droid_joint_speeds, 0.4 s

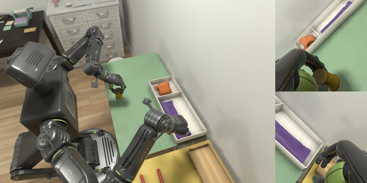R joints 105 62 -81 96 83 -77 26, 532 -309 954, 0 0 -100, 99 17 0, 22, tips 15 28 124, 24 66 125, 6 65 125, -10 40 66, -21 39 60. L joints 109 33 -88 138 70 -89 95, 354 48 889, 5 -1 -100, -98 20 -5, 17, tips 15 -29 124, 24 -61 125, 6 -60 125, -10 -41 58, -21 -39 53. Torso joints 241. Base. Camera 315 -593 1619, 15 63 -76, 96 -29 -5

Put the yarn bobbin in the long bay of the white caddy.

[0.00, 0.00, 0.00, 0.00, 0.00, 0.00, 0.00, 0.77, 0.000, 0.000, 0.000, 0.000, 0.000, 0.000, 0.000, 0.000, 0.000, 0.000, 0.000, 0.000, 0.000, 0.000, 0.000, 0.00, -0.02, 0.00, -0.08, 0.00, 0.02, -0.06, 0.98, 0.000, 0.000, 0.000, 0.000, 0.000, 0.000, 0.000, 0.000, 0.000, -0.002, -0.003, -0.005, -0.001, -0.003, -0.004, 0.000, 0.000, 0.000, 0.000]
